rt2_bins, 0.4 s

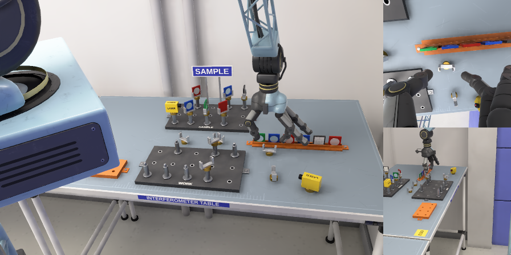R 747 347 78, 2 -3 -100, 68 -73 4, 67, tips 0 -46 176, 30 125 157, 0 44 178, -30 119 162. Base. Camera 131 -454 737, 33 79 -52, 90 -43 -10

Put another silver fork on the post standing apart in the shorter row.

0 128 128 125 127 127 126 141 128 128 128 128 128 128 128 128 128 128 128 128 128 128 128
